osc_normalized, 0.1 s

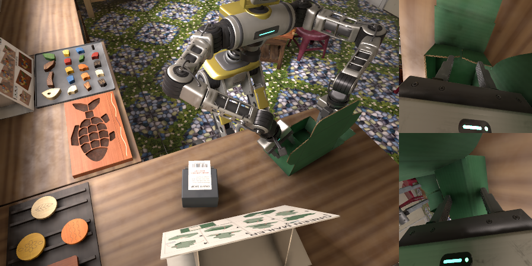R 479 -141 81, 16 55 -82, 6 -83 -55, 64. L 475 62 84, 7 0 -100, 100 6 7, 50. Base. Camera 853 -690 867, -57 30 -77, 46 89 0

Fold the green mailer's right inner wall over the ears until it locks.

[0.002, 0.018, -0.039, -0.207, -0.071, -0.022, -0.16, 0.000, 0.000, 0.000, 0.000, 0.000, 0.000, 0.09, 0.000, 0.000, 0.000]
